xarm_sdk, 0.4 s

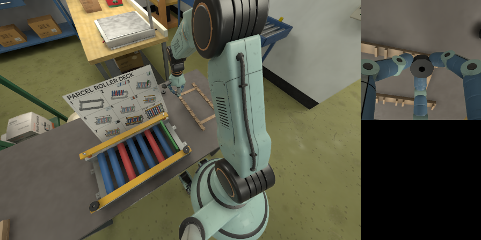R 489 -77 77, 1 0 -100, 95 -32 1, 24, tips 0 -20 146, 18 10 146, -17 9 146. Base. Head -31 60. Camera 30 176 645, 43 -26 -87, -51 -86 0
arm.set_servo_cartesian([489.1, -77.1, 77.2, 179.4, 0.0, 71.4])
arm.set_gripper_position(142)
arm.move_thumb(0.0, -19.7, 145.6)
arm.move_index(18.3, 10.3, 145.9)
arm.move_middle(-16.8, 8.8, 145.7)
base.move(0.0, 0.0, 0.0)
head.move(-30.9, 60.1)

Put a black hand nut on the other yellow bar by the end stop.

arm.set_servo_cartesian([431.6, -11.5, 106.6, 179.9, 0.0, 102.5])
arm.set_gripper_position(56)
arm.move_thumb(0.0, -5.0, 138.7)
arm.move_index(-1.9, -1.7, 134.1)
arm.move_middle(2.6, -0.4, 134.8)
base.move(0.0, 0.1, 0.0)
head.move(-30.8, 60.1)
